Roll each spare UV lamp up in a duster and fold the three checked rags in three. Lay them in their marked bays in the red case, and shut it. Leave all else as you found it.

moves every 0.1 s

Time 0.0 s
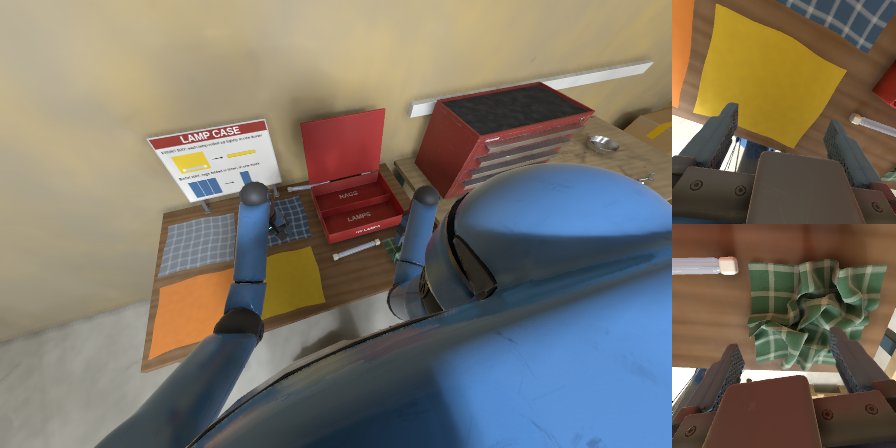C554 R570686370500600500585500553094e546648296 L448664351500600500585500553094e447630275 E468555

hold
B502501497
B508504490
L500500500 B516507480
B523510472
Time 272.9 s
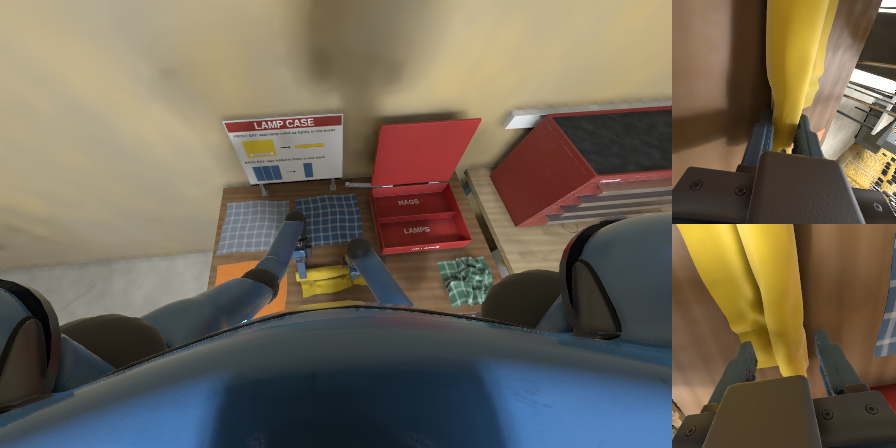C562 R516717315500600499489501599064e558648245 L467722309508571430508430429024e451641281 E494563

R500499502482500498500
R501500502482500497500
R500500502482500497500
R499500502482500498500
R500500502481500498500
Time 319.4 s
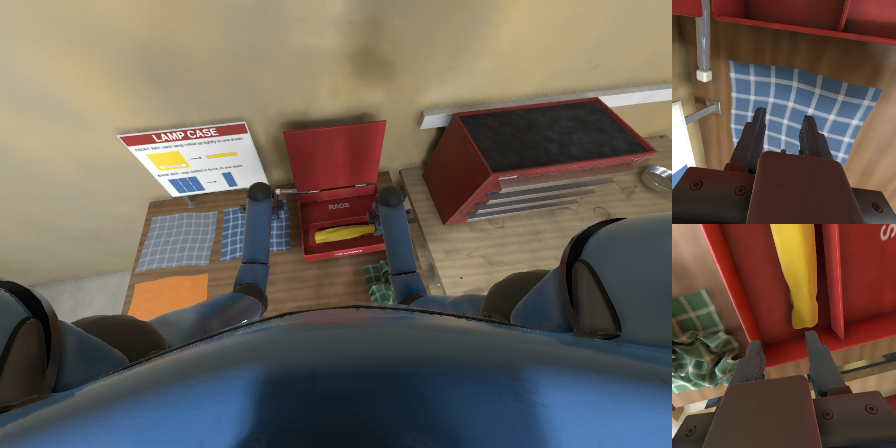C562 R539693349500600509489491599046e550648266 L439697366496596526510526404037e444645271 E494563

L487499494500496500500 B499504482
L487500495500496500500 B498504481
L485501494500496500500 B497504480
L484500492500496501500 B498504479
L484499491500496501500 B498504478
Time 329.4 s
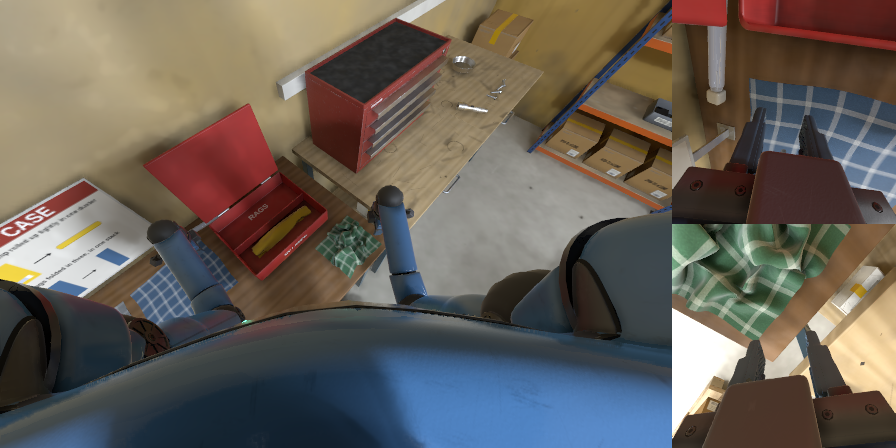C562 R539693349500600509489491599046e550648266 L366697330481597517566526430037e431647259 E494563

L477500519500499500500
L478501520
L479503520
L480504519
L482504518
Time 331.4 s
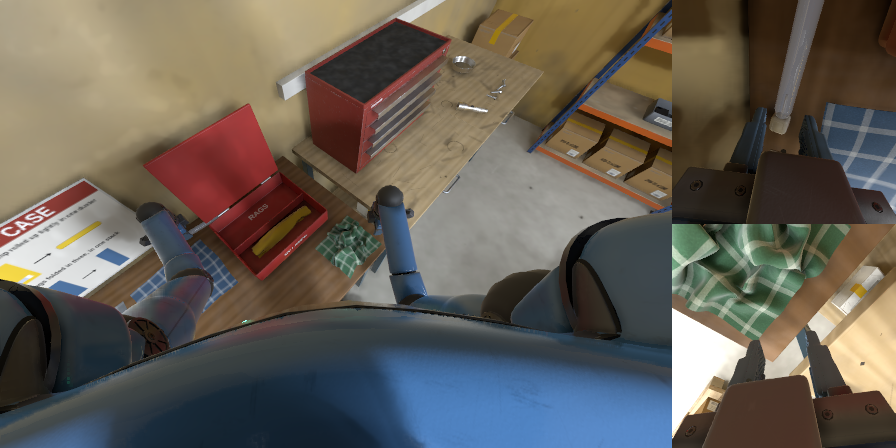C562 R539693349500600509489491599046e550648266 L348704348481597518565526428037e412635279 E494563

L498505501500501500495
L499505501
L499505501
L499505501
L499505500
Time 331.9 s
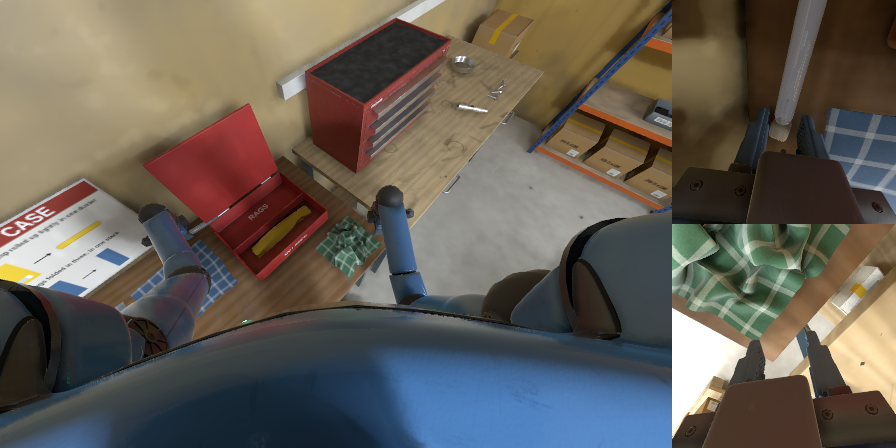C562 R539693349500600509489491599046e550648266 L347707349481597518564526428032e411634281 E494563

L499504501
L499505501
L499505501
L499505501500500501495
L499503501
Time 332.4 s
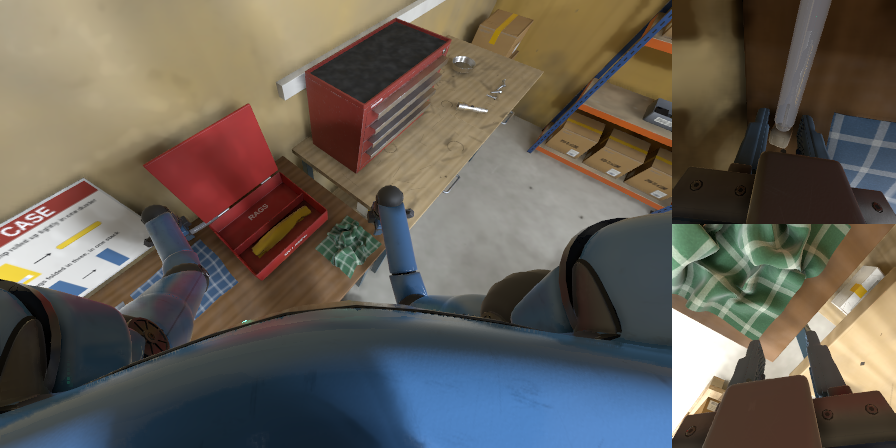C562 R539693349500600509489491599046e550648266 L346710349481596518564526428032e410633282 E494563

L500503500500500500492
hold
L500502500
hold
hold
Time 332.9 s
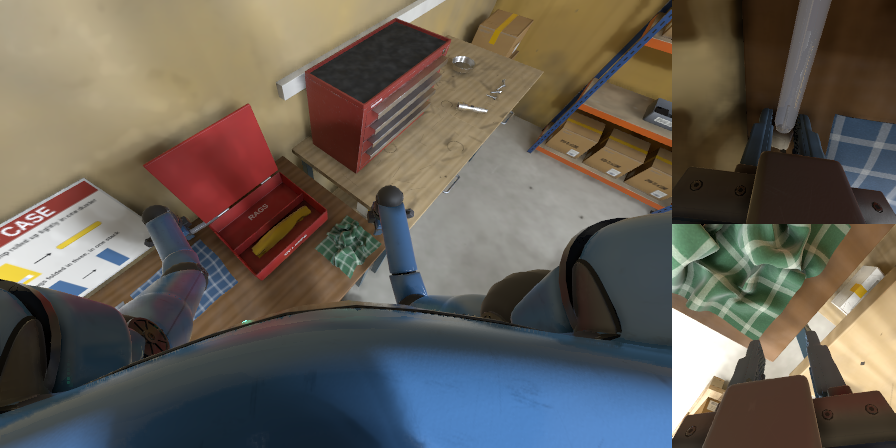C562 R539693350500600509489491599046e550648266 L346710350480596518564526428025e409632282 E494563

L500501500500500500495
hold
L501503499500500499495
hold
L500504500500500499495
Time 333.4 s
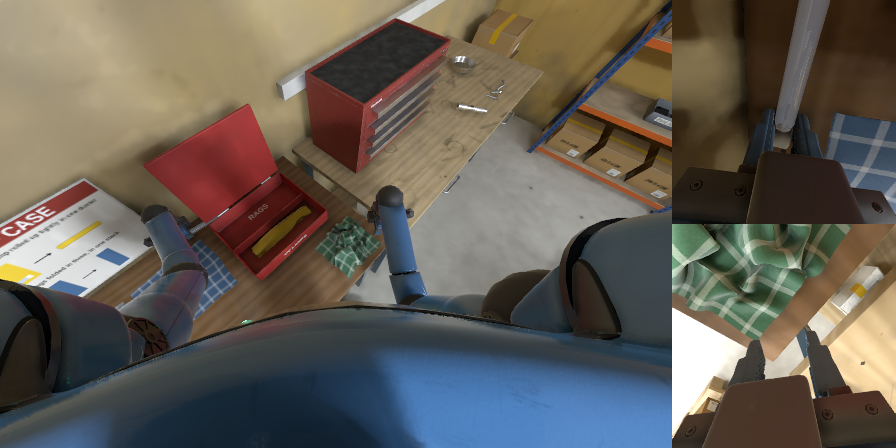C562 R539693350500600509489491599046e550648266 L346710350481596518564526428022e409633283 E494563

hold
L500504500500500500500
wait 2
L500504500500500500492
hold
L500503500
L500501500
L501498499
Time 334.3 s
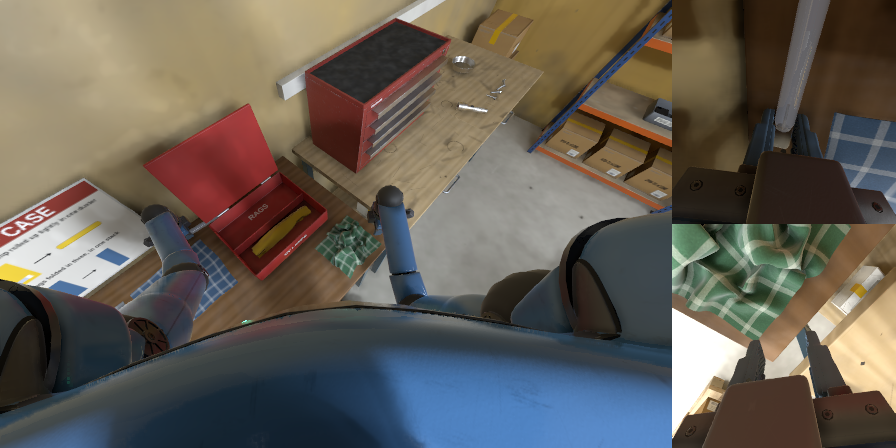C562 R539693349500600509489491599046e550648266 L346709349481597518564526428022e410633282 E494563

L502494497
L502489496
L502486495
L503487495
L503489495
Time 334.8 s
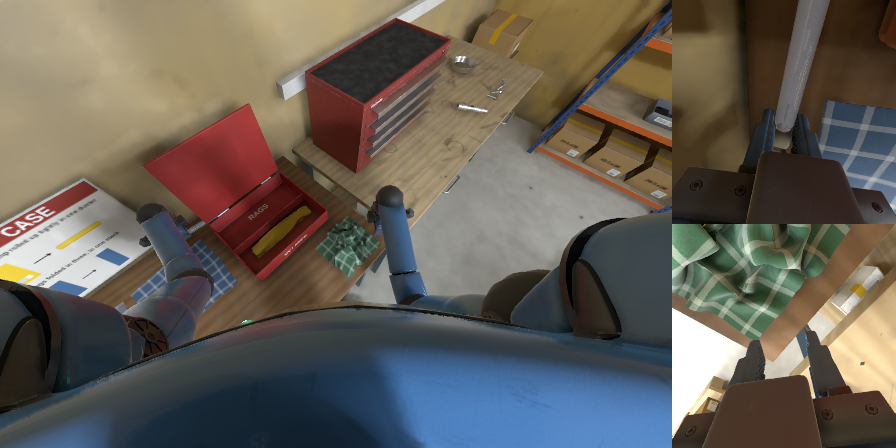C562 R539693349500600509489491599046e550648266 L347704347480596518564526428022e412635279 E494563

hold
L501498499
hold
hold
L502499498500498499500
L503499496500495499500
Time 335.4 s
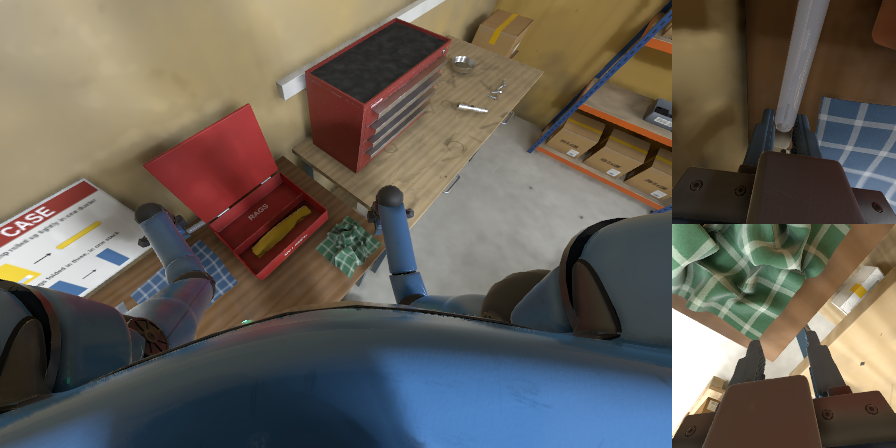C562 R539693349500600509489491599046e550648266 L348703346481597517566525429022e413636278 E494563

L504499495501494500500
L505498495501494500500
L506498493501493499500
L507498492501493499500
L507498492500492500500
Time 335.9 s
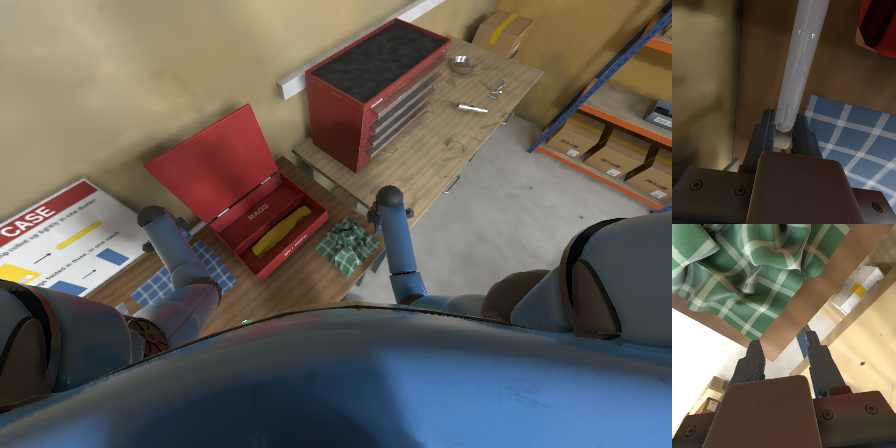C562 R539693349500600509489491599046e550648266 L351702342479597516575526439022e417639274 E494563

L507499491500491500500
L507499490501491499500
L507499487501491499500
L505498484500491500500
L502499479500490500500
